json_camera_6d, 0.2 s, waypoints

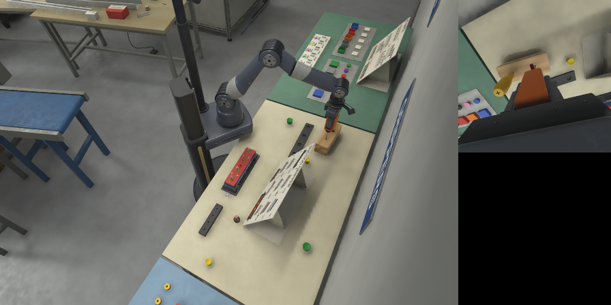R 509 -152 1479, 9 59 80, -56 70 -45, 42. Base. Camera 1356, -9 -59 -81
{"arm": {"position": [0.509, -0.152, 1.479], "rotation": [0.823, 0.409, -0.395, -0.561, 0.698, -0.446], "gripper": 0.042}, "base": [0.000, 0.000, 0.000]}

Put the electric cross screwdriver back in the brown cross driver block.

{"arm": {"position": [0.511, -0.138, 1.499], "rotation": [0.823, 0.410, -0.394, -0.561, 0.697, -0.446], "gripper": 0.032}, "base": [0.000, 0.000, 0.000]}
